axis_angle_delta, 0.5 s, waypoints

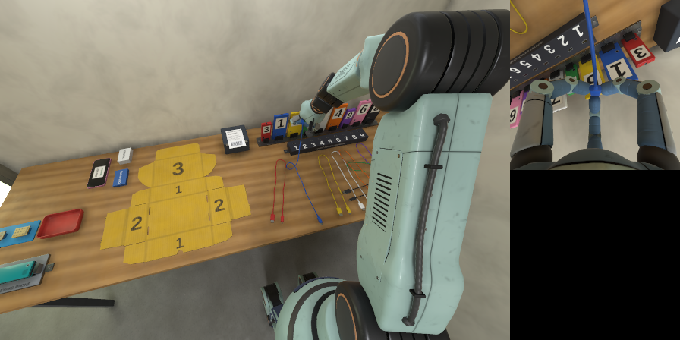R 604 -148 968, 49 1 -87, 72 56 41, 15, tips 0 -16 132, 13 9 132, -13 7 131. Base. Camera 43 192 1509, 56 -14 -82, -24 -97 0

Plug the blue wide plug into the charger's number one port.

position: 8.7 -1.0 -0.8; rotation: -0.53 -0.23 0.81 27.1; gripper: 0.0; thumb: 0.0 0.3 -0.2; index: -0.4 -0.3 -0.2; middle: 0.3 -0.2 -0.2
base: 0.0 0.0 0.0
